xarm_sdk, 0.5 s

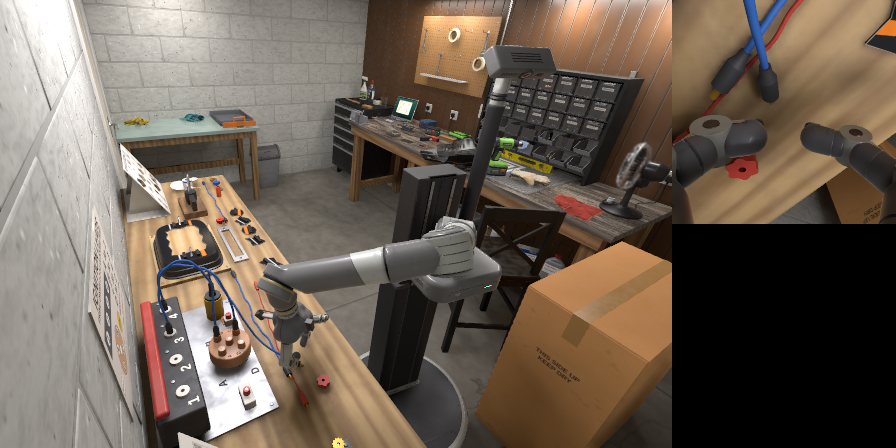R 136 -541 59, -3 21 -98, -73 66 17, 23, tips 0 -24 158, 30 121 160, 0 22 160, -30 122 159. Base. Camera 789 -748 867, -79 36 -49, 38 92 5
arm.set_servo_cartesian([135.6, -540.6, 59.1, 170.3, 7.8, -133.5])
arm.set_gripper_position(128)
arm.move_thumb(0.0, -24.2, 157.6)
arm.move_index(30.3, 121.3, 160.1)
arm.move_middle(0.0, 22.1, 160.2)
arm.move_ring(-30.3, 122.4, 159.1)
base.move(0.0, 0.0, 0.0)

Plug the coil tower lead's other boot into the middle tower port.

arm.set_servo_cartesian([143.6, -530.7, 34.1, 170.5, 6.6, -123.7])
arm.set_gripper_position(155)
arm.move_thumb(0.0, -27.2, 157.6)
arm.move_index(30.3, 125.5, 155.9)
arm.move_middle(0.0, 24.1, 160.2)
arm.move_ring(-30.3, 125.1, 156.5)
base.move(-0.1, 0.0, 0.0)
